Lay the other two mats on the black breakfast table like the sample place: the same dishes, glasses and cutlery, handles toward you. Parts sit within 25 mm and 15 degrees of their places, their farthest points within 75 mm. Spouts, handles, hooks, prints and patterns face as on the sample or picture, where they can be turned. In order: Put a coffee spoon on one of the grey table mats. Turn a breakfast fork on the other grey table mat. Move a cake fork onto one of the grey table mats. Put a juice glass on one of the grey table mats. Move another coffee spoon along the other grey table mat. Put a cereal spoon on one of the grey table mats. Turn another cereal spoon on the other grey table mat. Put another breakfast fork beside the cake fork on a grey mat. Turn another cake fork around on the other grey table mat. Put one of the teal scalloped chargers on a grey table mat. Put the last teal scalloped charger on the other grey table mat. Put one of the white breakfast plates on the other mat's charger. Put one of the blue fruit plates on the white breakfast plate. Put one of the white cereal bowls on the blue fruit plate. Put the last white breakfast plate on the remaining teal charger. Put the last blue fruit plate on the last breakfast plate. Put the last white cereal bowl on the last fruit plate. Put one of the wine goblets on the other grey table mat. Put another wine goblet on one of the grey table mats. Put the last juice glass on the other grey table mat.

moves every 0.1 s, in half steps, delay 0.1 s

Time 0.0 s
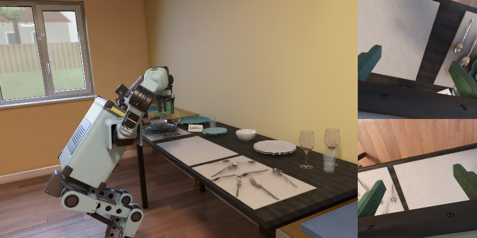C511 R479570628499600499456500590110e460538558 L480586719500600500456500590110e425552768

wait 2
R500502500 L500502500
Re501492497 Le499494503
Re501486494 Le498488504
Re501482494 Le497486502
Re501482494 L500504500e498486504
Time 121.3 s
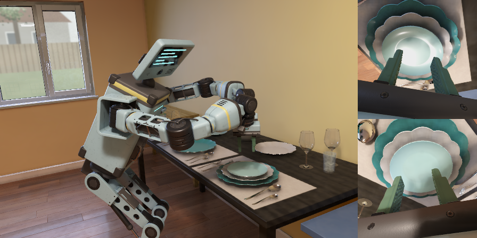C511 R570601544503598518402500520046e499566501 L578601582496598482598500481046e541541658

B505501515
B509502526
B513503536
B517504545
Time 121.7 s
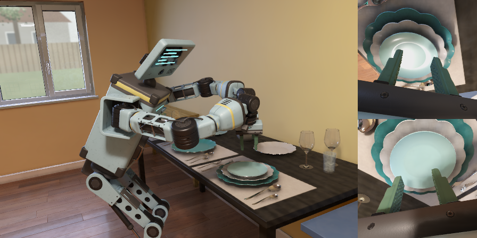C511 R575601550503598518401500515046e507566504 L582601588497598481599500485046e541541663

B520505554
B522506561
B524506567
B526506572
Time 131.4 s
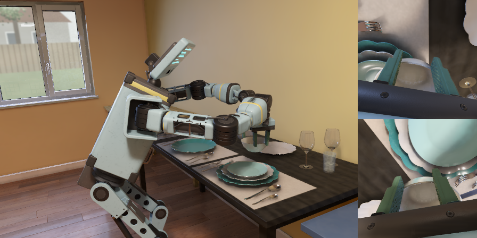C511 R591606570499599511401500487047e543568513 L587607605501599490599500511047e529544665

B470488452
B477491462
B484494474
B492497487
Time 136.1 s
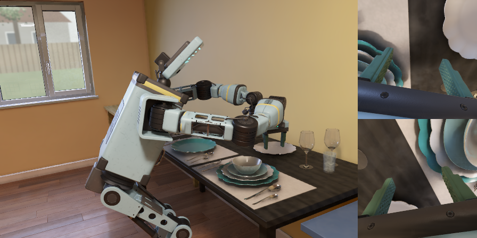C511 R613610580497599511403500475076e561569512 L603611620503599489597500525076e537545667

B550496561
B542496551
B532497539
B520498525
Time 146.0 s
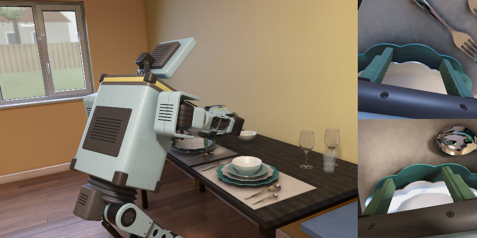C511 R541631661495600504437500422076e563580584 L494632699504600496563500577076e419550694

R510492493 L489492508
R503498498
R502500499
hold
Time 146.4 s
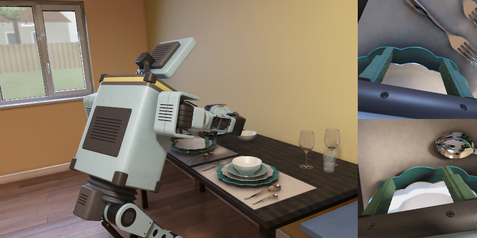C511 R542630659496600504437500422076e564580582 L492630701504600496563500577076e417549694

R500498500 L500496500
R500488500 L500482500
R500476500 L506464501500500500488
R503466501500502500500 L524444503499504498500
R509458503501506502488 L545436505498508497500
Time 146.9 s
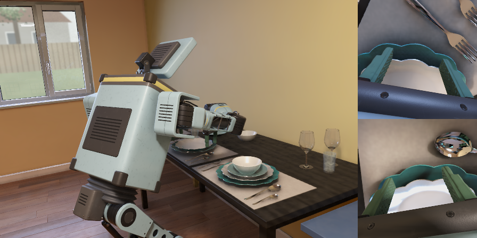C511 R542627659495600504438500422076e564578582 L492626701504600496563500577076e417547694

R526450509503512505500 L575440509495512493500
R540448516507516507500 L596450512493516493500
R547456519508520509500 L604458513493518493500
R547466519510520510500 L598460512493518493500
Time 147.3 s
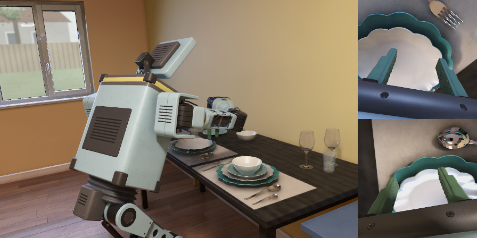C511 R547617661493599507431500427064e566574582 L507613703508599492570500571064e429545691

R540472516510518508500 L577468510493514493500
R531480513506514505500 L557476509497510495500
R517490507 L531488506
R504498502502502499500
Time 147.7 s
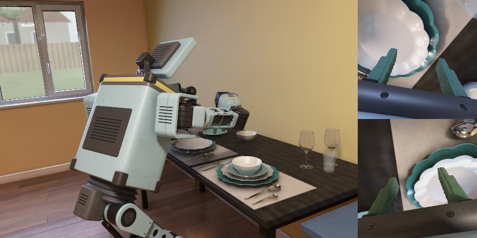C511 R557610665488598514422499438064e568571581 L526606705511598485578500563064e450548682

L499500503499500498500
R500500500500500500500
hold
R500500500
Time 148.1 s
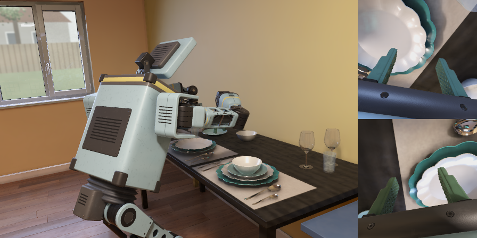C511 R557610665488598515421500438064e568571581 L526606705512598485578500562064e450548682

hold
L498500501 B506503500
B515507500
B526512500
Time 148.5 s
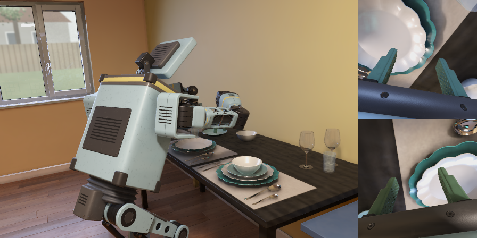C511 R557610666488598515422500438064e568571582 L526605706512598485578500562064e450548683

B536516500
L501504504500500500500 B544520500
B550523500
B554526500
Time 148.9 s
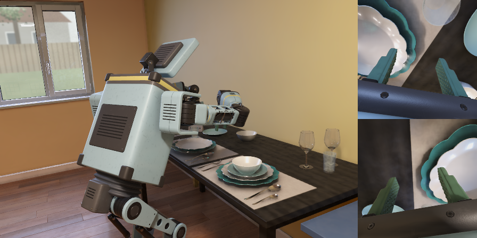C511 R561610682488598515422500438064e572571597 L531606722512598485578500562064e454548699

B557527501
B558527501
B557526500
L502500499 B554525500
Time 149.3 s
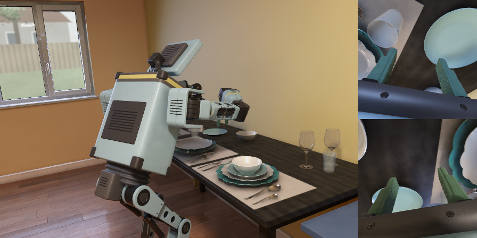C511 R567610709488598515422500438064e579571625 L537606749512598485578500563064e460548725

B549523500
B542520500
B534516500
B525511501
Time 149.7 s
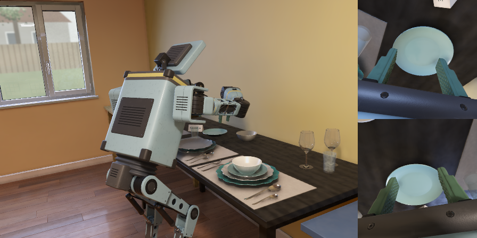C511 R574611733488598515422500438064e585571648 L543606773512598485578500563064e466548749

B514506500
hold
hold
hold
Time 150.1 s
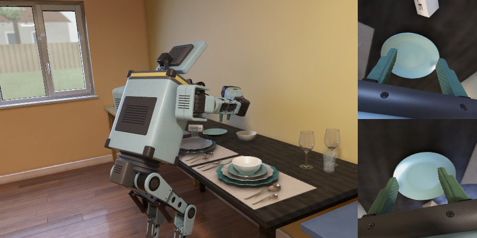C511 R576611741488598515422500438064e587571656 L545606781512598485578500563064e468548757

hold
hold
hold
hold
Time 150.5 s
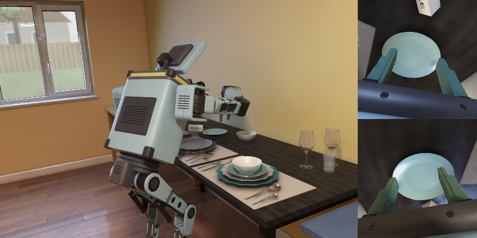C511 R576610740488598515422500438064e587571655 L545606780512598485578500563064e468548756

hold
hold
R501524497494500495500e497512509 L500528500506500505500
R502552496488500489500 L498560501512500511500
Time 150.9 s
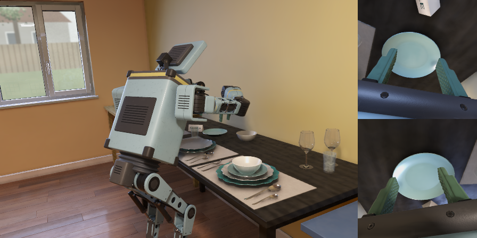C511 R576611740489598514422500438064e587571655 L545606780512598486578500563064e468548756

R504574495485500489500 L500588500512502511500
R502578496489500491500 L502594503513502508500
R501578494492500496500 L498594501
R502558499 L500572500504500502500
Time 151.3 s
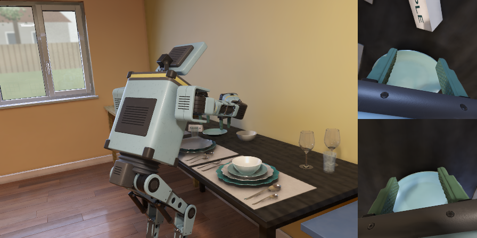C511 R576627739496600505422500438064e584576658 L545626780504600495579500562064e472556755

R500542500499500498500 L500550500
R498530501 L502534499
R493514507503500501500 L506518491499500498500
R489504515504498502500 L511504485499502498500
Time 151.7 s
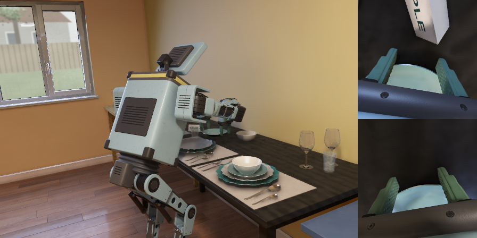C511 R576636739496600504422500438064e582581659 L545636779504600495579500562064e474563753

R486500519 L513500484497504499500
R487500516501498502500 L513500486497502499500
L511500485
R488498511 L511500485498502497500
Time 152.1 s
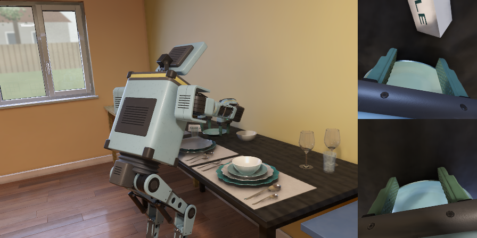C511 R575636741496600505422500438065e580581661 L546636778503600495579500561064e475564751

hold
hold
R486476512 L513478484
R485450513 L514452481
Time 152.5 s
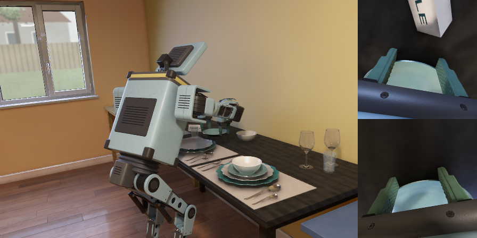C511 R575636741496600504422500438064e580581661 L546636778503600495579500561064e475563752

R484416511 L514420481
R484394511505496504500 L511396478495500496500
R484380511505492504500 L507380475495496496500
R484380511505488504500 L504382471495492496500
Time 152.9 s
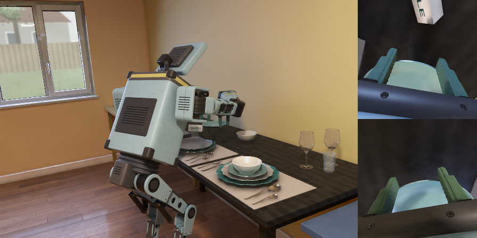C511 R575618741497600504422500437064e582574662 L546618778503600496578500562064e473555754

R482406510505482504500 L498410465494488495500
R482440510505480504500 L495442462494486495500
R482470513 L501470470495490496500
hold
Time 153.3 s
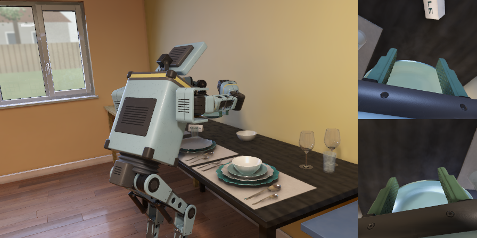C511 R575601741497600503429500430065e582563664 L543601775503600497571500570064e466542757

hold
R482496510505496504500
hold
R481496511
hold
B495498502
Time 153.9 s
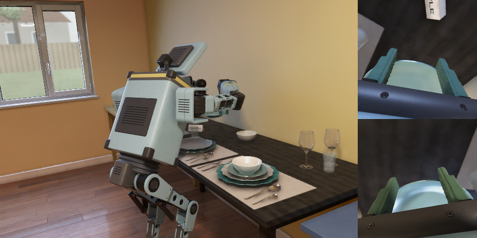C511 R575600741497600503429500429065e582563664 L543601775503600497571500570064e466542757

B487494505
B477489508
B469484511
B461480515
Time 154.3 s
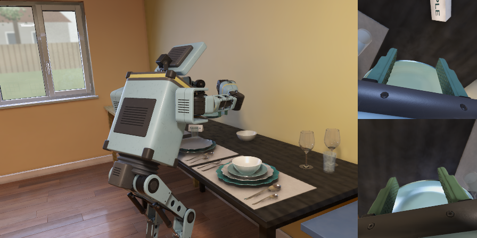C511 R572601738496600503430500428065e580563660 L539601771503600496570500571064e463542751

B455477517
B449475519
B445472521
B442471522
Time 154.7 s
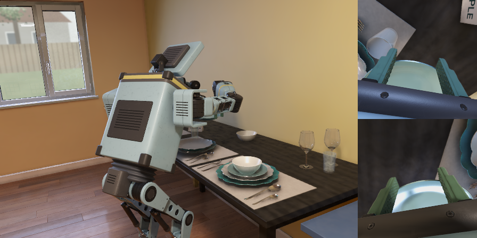C511 R562601722496600503434500425065e574563645 L528601753503600497567500575064e453542730

B441470522
B441470522
B443470522
B446472521
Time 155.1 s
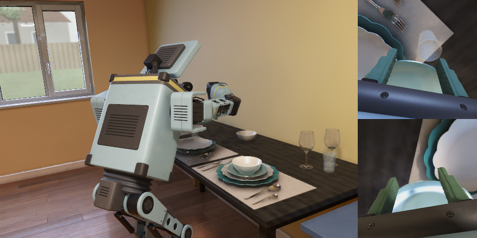C511 R550600699496600503439500421065e567563624 L514601728504600497561500579064e440542700

B450475519
B455478517
B461481514
B469484512
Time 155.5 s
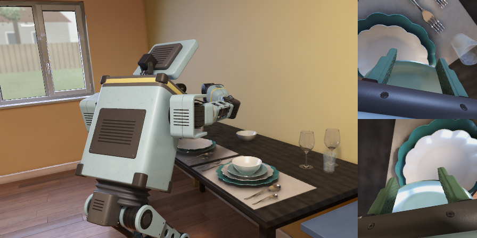C511 R541600680496600503444500417065e563563605 L503601706504600497556500583064e431542674

B478489509
B487494505
B495498501
hold
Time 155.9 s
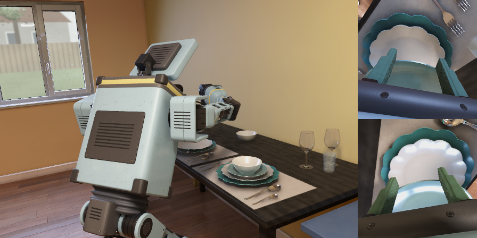C511 R537600670496600503446500416065e561563596 L498601696504600498554500584064e427542662

hold
hold
hold
R482520505503490505500 L515520475495496493500
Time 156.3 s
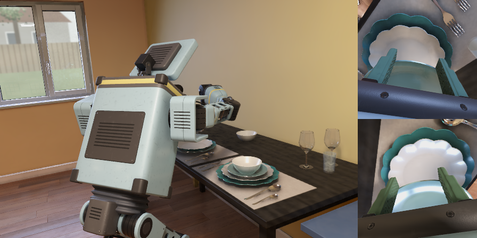C511 R537601671496600502446500416065e561563596 L498601696504600497554500584064e427542662

R485548503503484505500 L510548466495488493500
R485578503503482505500 L512578465497488495500
R485592506503484505500 L514590471498490494500
R483586504 L515584475497494495500
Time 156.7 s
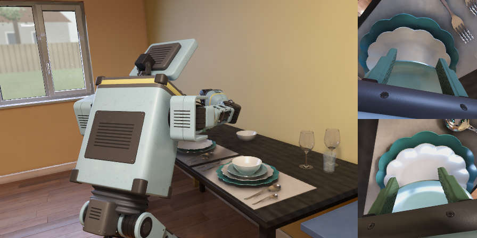C511 R538610670496600502453500412065e562568595 L497611693504600498548500588064e425546663

R481566504503494505500 L516566481
R479546505 L517546486497500492500
R479534505 L518532487
R480522506 L516520489
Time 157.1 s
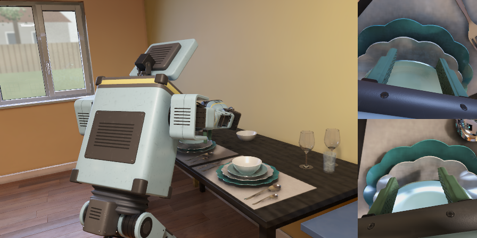C511 R538626670496600502455500410065e561576594 L497627691504600498545500589064e425554664

R482514505 L516514489
R488504501 L509504492498498497500
R498494497502500503500 L501494497
R505490494501500502500 L492490503499498498500
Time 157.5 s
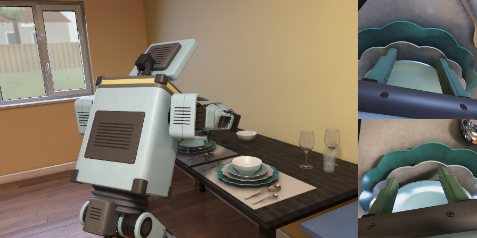C511 R538630669495600502456500410065e561578593 L497631691505600497545500589064e424556664

R513488494500500500500 L486488507500498500500
R511494495
L497498502
hold
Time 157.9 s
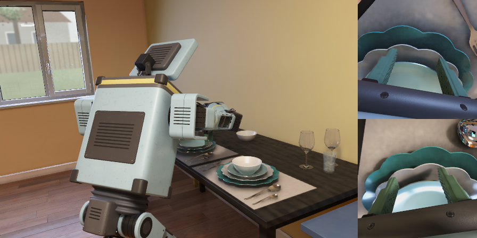C511 R540628668495600502456500410064e563577592 L495629692505600498544500590064e423555665

hold
R500482500 L500484500
R497460502500500500482 L498466501500500500482
R485440510502500503500 L495448503501500497500
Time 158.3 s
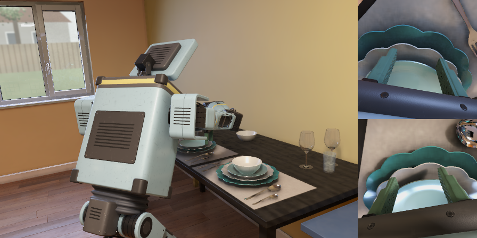C511 R540626668495600502455500410064e563576592 L495626692505600497544500590064e422554665

R468428520505498507500 L490436507498500494500
R450426533505498511500 L484428516496500491500
R436432542506500513500 L478428520492500489500
R443446537505500511500 L477438523493500486500
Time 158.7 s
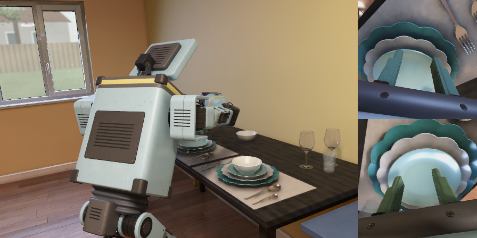C511 R532611674489599505456500410046e560570596 L492612694510599495544500590046e417548665

R456460528504500509500 L481454518495500489500
R476478514 L491476508497500495500
R493494505
hold
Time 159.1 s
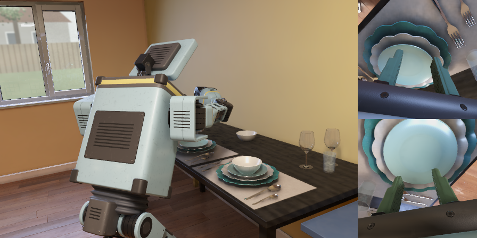C511 R523603679483598508456500410046e553565601 L489604697517598492544500590046e411545666

L500500500
hold
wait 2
L499500503
hold
